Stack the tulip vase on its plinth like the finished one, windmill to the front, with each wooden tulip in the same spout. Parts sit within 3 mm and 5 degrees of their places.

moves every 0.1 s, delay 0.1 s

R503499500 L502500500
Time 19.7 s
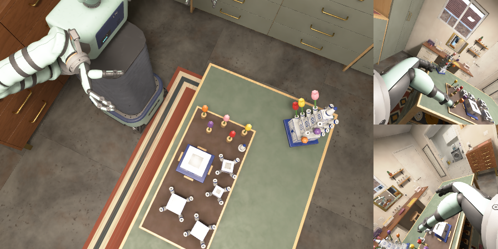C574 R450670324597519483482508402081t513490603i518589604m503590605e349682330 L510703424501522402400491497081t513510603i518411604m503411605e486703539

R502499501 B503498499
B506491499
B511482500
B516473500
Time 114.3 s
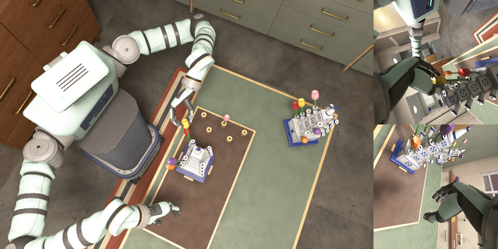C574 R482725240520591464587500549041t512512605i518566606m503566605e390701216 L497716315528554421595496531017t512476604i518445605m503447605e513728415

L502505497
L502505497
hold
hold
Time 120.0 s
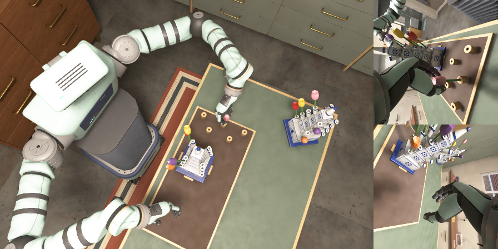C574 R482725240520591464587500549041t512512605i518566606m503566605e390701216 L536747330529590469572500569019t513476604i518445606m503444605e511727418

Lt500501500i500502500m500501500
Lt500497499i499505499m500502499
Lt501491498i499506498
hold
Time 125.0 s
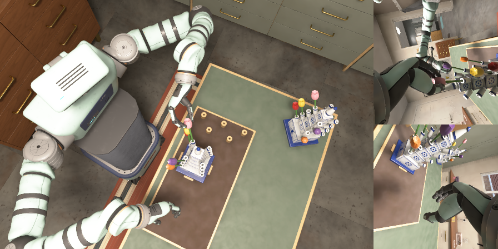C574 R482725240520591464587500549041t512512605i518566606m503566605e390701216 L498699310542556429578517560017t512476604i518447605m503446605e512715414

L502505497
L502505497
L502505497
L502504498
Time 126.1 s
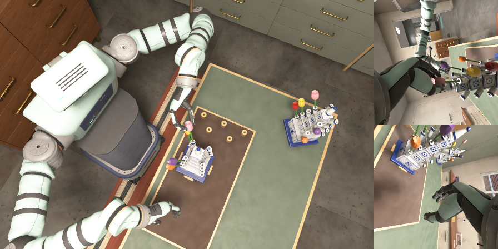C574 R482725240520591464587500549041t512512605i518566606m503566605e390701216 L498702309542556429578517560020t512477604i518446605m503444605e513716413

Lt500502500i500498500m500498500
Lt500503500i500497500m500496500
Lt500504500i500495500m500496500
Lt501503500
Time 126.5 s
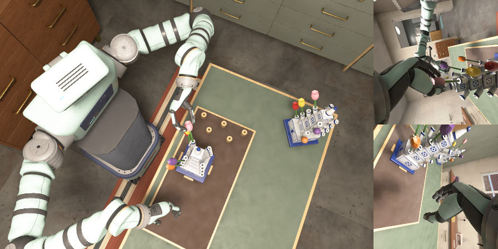C574 R482725240520591464587500549041t512512605i518566606m503566605e390701216 L498702309542556429578517560024t512479604i518444605m503442605e513716413

hold
hold
L500496502
L499489506
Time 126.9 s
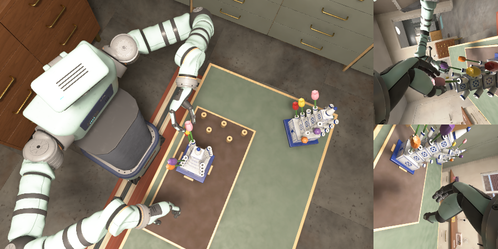C574 R482725240520591464587500549041t512512605i518566606m503566605e390701216 L498702309542557429578517560029t513481604i518440605m503439605e513716413

L502482509500499500500
L506478512501498501500
L515479512502498502500m501500500
L526483510503496502500
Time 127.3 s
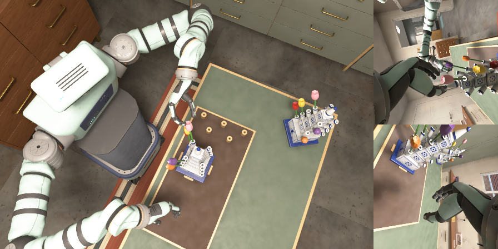C574 R482724240520591464587500549041t512512605i518566606m503566605e390701216 L500693314543557431577517562029t513482604i518440605m503439605e511711415

L530487508503495502500
L528490506503496502500
L523492504503497502500
L518495503502497502500
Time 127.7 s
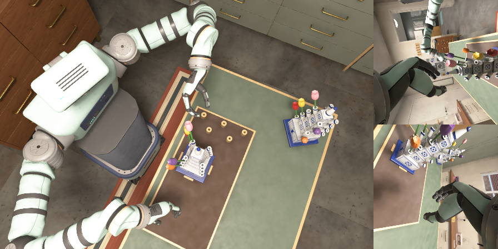C574 R482725240520591464587500549041t512512605i518566606m503566605e390701216 L511687318545562436573516567029t513482604i518440605m504439605e511709414

L512497502
hold
hold
hold
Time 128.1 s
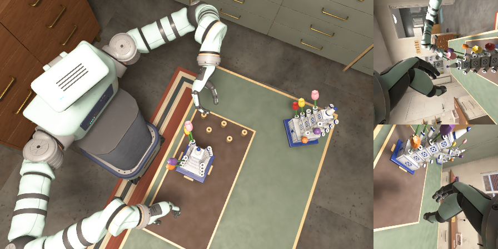C574 R482725240520591464587500549041t512512605i518566606m503566605e390701216 L515686319545563437571517568029t513482604i518440605m504439605e511708414

hold
hold
hold
hold
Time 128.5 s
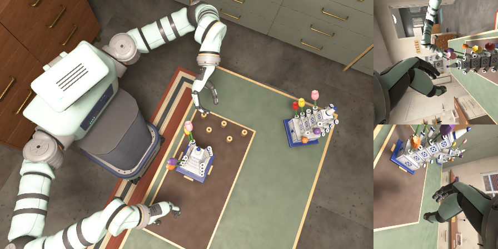C574 R482725240520591464587500549041t512512605i518566606m503566605e390701216 L515686319545563437571516568029t513482604i518440605m504439605e511708414

hold
hold
hold
hold
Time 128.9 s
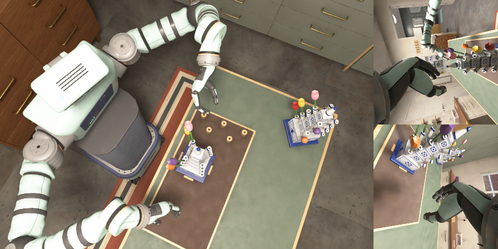C574 R482725240520591464587500549041t512512605i518566606m503566605e390701216 L515686319545563437571516568029t513482604i518440605m504439605e511708414

done
